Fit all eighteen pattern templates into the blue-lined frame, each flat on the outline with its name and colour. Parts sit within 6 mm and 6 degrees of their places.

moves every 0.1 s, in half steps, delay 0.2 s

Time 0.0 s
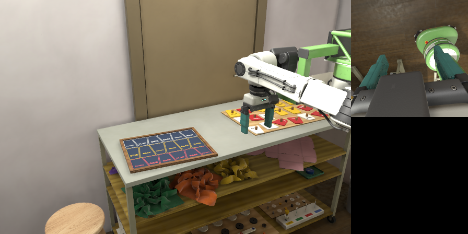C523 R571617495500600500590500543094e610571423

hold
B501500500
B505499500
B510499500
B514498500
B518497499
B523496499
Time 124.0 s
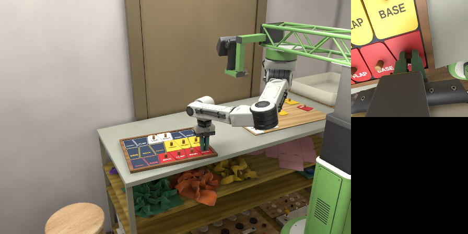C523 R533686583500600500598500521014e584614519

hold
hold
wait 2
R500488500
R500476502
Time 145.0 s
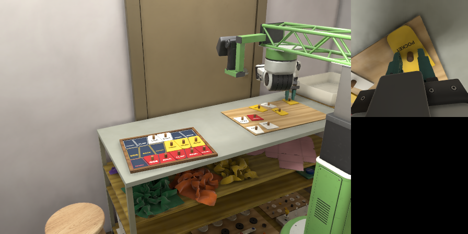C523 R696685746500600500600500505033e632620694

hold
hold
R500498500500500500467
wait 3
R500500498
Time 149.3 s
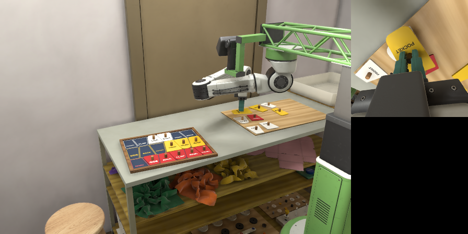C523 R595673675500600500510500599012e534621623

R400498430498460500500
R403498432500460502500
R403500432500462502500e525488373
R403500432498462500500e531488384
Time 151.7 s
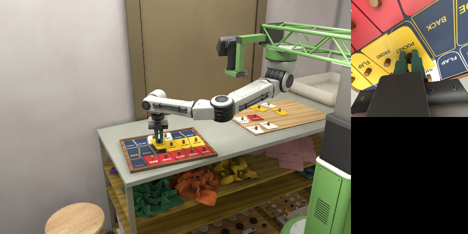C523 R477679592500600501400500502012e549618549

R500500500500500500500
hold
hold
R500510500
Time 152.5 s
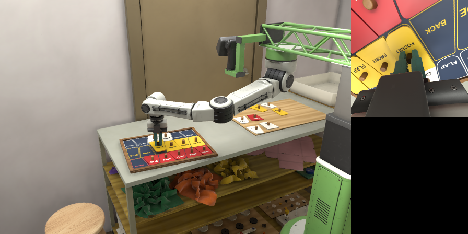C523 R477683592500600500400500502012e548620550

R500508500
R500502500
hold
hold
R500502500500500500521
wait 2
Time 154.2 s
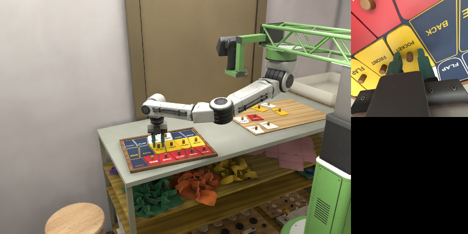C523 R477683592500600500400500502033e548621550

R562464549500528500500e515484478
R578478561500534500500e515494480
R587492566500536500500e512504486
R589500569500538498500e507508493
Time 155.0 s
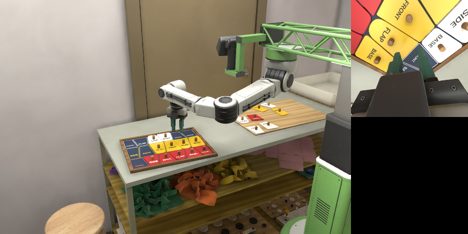C523 R503673612499600500408500540033e552618545

R587500570500538500500e482502525
R589500569500538500500e477498532
R589498567500538498500e472502543
R589500567500538498500e469506551
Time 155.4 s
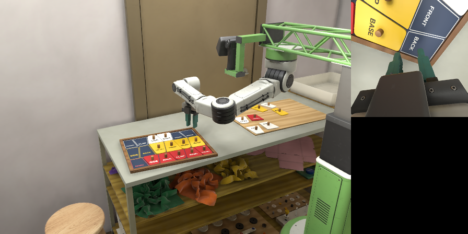C523 R523673627499600500423500564033e549620549

R589500569500538500500e467504560
R589500569502538500500e466504570
R587500570502538498500
R589500567500538498500
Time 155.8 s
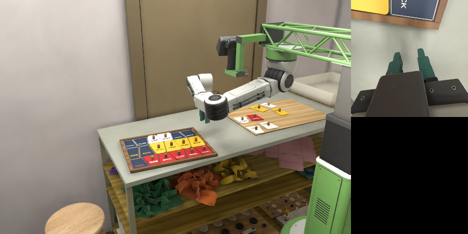C523 R542673642499600500445500583033e543620559

R589498567500538500500
R589498567500538500500e472502607
R587500568500538500500e477498613
R587500570500538500500e484500620
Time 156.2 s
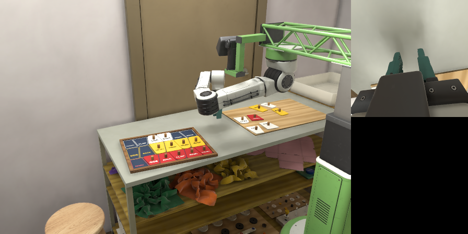C523 R561673656500600500470500595033e535622578

R589500569500538498500e495504626
R589498569500538498500e503502627
R589498567502538500500e515504627
R589500567502538500500e523500624
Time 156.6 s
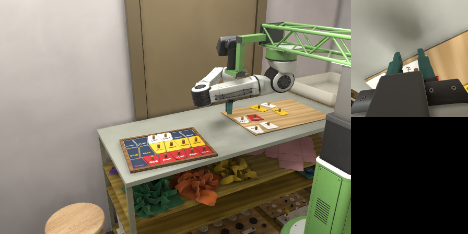C523 R580673671500600500498500600033e532622605

R589500567500538500500
R587500568500538500500
R587500570502538500500
R587498570502538500500e555492607
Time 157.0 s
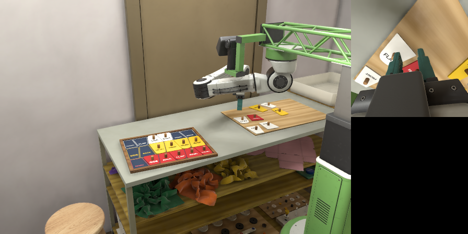C523 R599673686500600500527501596033e537621632

R589498567500538500500e562488604
R589500567500538498500e567490595
R589500567502538498500
R587500568502538500500
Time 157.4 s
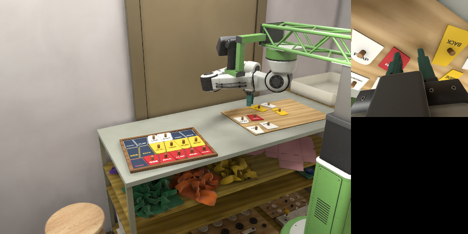C523 R618673700499600500553501585033e549620656

R587502568502538500500
R587506568500536500500e585492570
R585512566500536500500e586492562
R573516558502532500500e576498547
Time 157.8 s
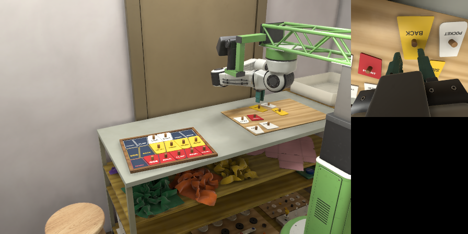C523 R638674715500600500575500567033e566619674

R558518546502524500500e562502533
R537516529502516500500
R519510515
R505504505
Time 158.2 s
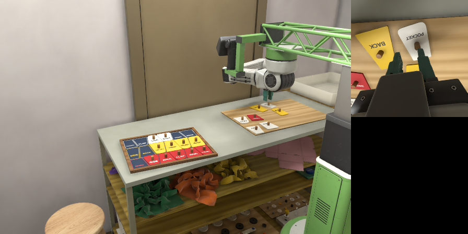C523 R653677727500600499588501548033e583618685

hold
hold
R500498500500502500500
hold
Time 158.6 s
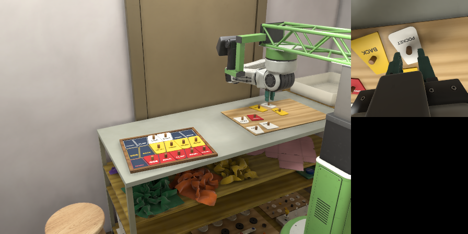C523 R656678729500600500589500545033e586619686

R500500500500500500500
hold
R498510500
R500518500
R500528500
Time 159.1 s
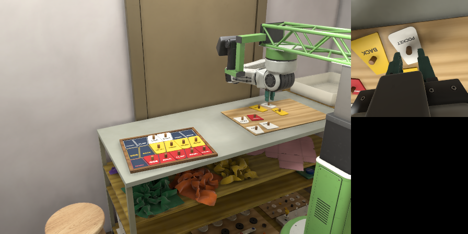C523 R656678729500600500590500544033e586619686

R500530500
R500524500
R500514500
hold
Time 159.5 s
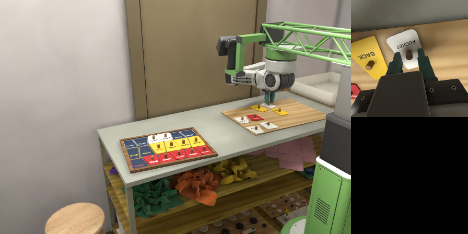C523 R656684729500600500590500544033e586622686

R500502498
hold
hold
R500500500500500500467
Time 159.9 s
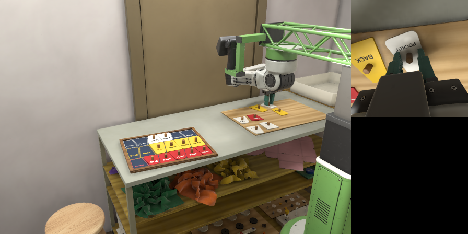C523 R656686729500600500590500544033e586623685

hold
hold
hold
hold
hold
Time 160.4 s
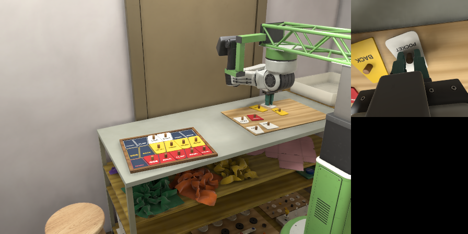C523 R656686729500600500590500544015e586623685

hold
hold
R500488500
R500474500
R493460495500496500500e490474501
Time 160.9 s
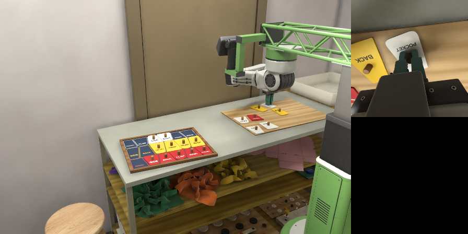C523 R656686729500600500590500544012e586623685

R482454491500492500500
R459454480500482500500
R437462469500474500500
R421476461500466500500e427496456
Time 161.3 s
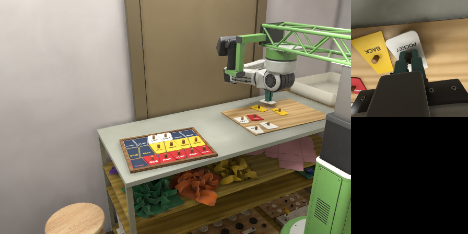C523 R653677728500600500588500548012e584619685

R414490456498464500500e423496449
R412498455498462500500
R412500455500462500500
R412500455500462500500
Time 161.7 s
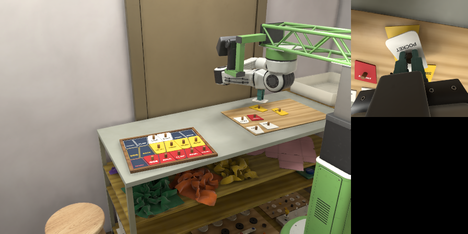C523 R636673719500600500573500568012e569618676

R411498457500462500500e434504427
R411500457498462500500e438500424
R412500455498462500500e444502422
R412500455498462500500e447504417
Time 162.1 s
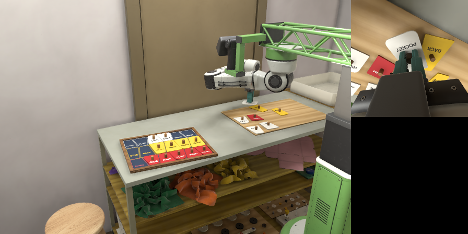C523 R617673710500600501550499586012e553620661

R413498457500462500500e453504414
R413500457500462500500e459504413
R413500457500462500500e464502412
R410500455498462500500
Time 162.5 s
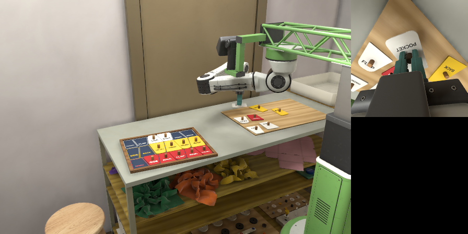C523 R598673701500600500524500597012e542620643

R412498455500462500500
R413498457500462500500
R413498457500462502500e486496419
R411500457498462502500e488492421
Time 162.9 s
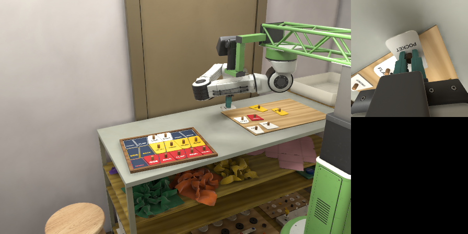C523 R579673691501600500496500600012e535622624

R410500455500464500500e494498420
R413500457500462500500e496498422
R413498457500462500500
R413498457500462500500
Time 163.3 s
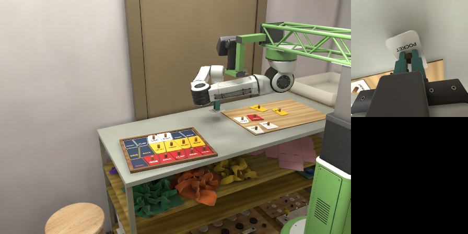C523 R559673682500600500468500595012e532621606

R412498455500462500500
R412500455498462502500e506496445
R411500457498462502500e505490453
R411500457500462500500e506492459
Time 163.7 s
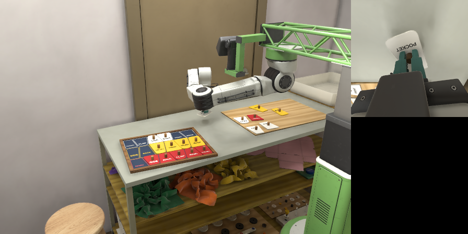C523 R541673672501600500442500582012e533622591

R413498457500462500500e506494463
R413498457500462502500e507496467
R413498457500462502500e506496473
R412500455500462500500e504496483
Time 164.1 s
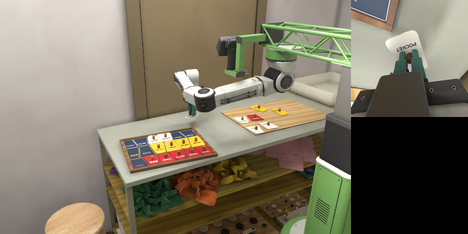C523 R521673663500600500422500562012e534620582

R413500457500464500500e502494488
R413500457500462502500e501494492
R411500457500462502500e500494498
R411498457500462500500e497492507
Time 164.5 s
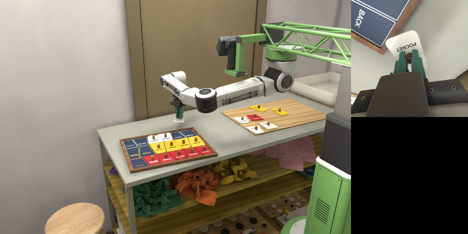C523 R502673653501600500408500538012e535619578

R413500457498462500500e496492513
R413502457498462502500e494490517
R415502458500464502500e493488521
R428504464500470502500
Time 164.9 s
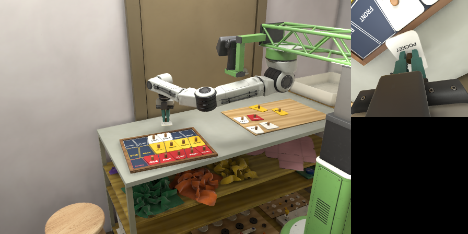C523 R483673644501600500401501510012e535618579

R443506472500476502500
R463504483500484502500
R480504491500492500500
hold
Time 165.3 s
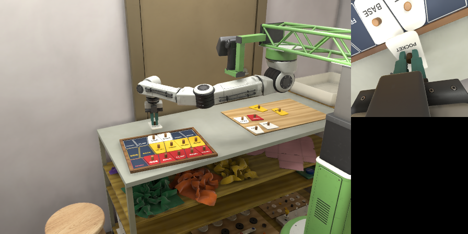C523 R469675637500600500401500489012e533616584

hold
hold
hold
hold
